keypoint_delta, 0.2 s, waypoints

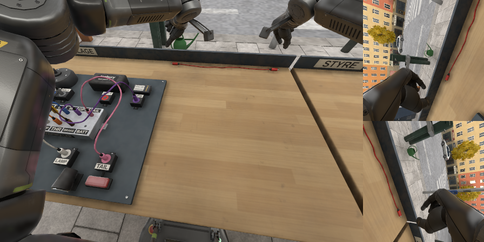R 381 277 552, 55 82 13, -18 -4 98, 10, tips 15 29 124, 16 64 126, 6 44 74, -10 40 66, -21 39 59. L -51 277 580, -54 81 23, -35 3 -94, 11, tips 15 -28 124, 15 -65 125, 7 -44 74, -10 -40 66, -22 -39 59. Base. Camera 421, -2 82 57, 100 2 0

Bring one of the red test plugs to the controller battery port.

R514545512528476516529476507t500500500i500500500m499500500r500500500l501500499 L522544529481478525481478515t500500500i500501500m500500499l501500500 B500500500
